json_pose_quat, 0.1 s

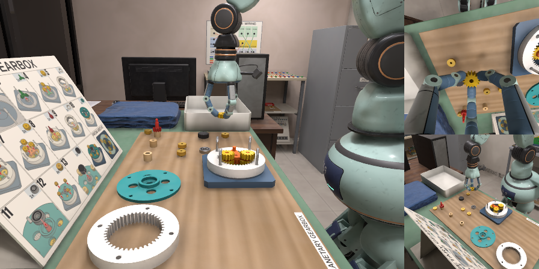R 367 -32 107, 0 0 -100, 47 88 0, 25, tips 0 -21 145, 17 10 145, -18 10 145. Base. Camera 286 726 288, 18 -93 -31, -98 -19 1
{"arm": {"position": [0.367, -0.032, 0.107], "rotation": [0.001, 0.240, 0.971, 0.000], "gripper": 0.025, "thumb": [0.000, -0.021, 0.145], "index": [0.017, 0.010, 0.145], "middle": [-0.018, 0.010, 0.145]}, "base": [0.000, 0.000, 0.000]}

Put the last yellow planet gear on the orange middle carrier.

{"arm": {"position": [0.355, 0.009, 0.112], "rotation": [0.000, 0.165, 0.986, 0.000], "gripper": 0.010, "thumb": [0.000, -0.015, 0.143], "index": [0.010, 0.005, 0.142], "middle": [-0.010, 0.006, 0.141]}}
